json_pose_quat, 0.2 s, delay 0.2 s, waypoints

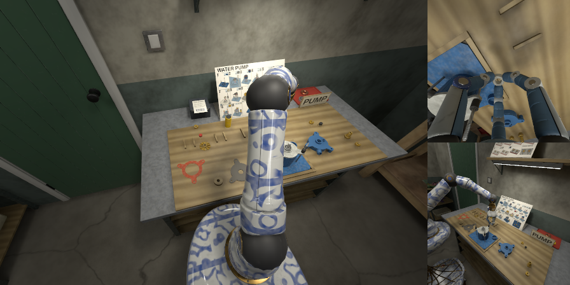R 505 -292 102, 2 -1 -100, 54 -84 1, 17, tips 0 -17 147, 13 8 146, -15 8 146. Base. Camera 15 131 705, 62 -17 -77, -26 -97 0
{"arm": {"position": [0.505, -0.292, 0.102], "rotation": [0.006, 0.960, 0.281, 0.006], "gripper": 0.017, "thumb": [0.000, -0.017, 0.147], "index": [0.013, 0.008, 0.146], "middle": [-0.015, 0.008, 0.146]}, "base": [0.000, 0.000, 0.000]}

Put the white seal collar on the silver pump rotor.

{"arm": {"position": [0.474, -0.296, 0.190], "rotation": [0.004, 0.933, 0.360, 0.004], "gripper": 0.002, "thumb": [0.000, -0.008, 0.143], "index": [0.003, 0.001, 0.140], "middle": [-0.004, 0.003, 0.141]}, "base": [0.000, -0.001, 0.001]}
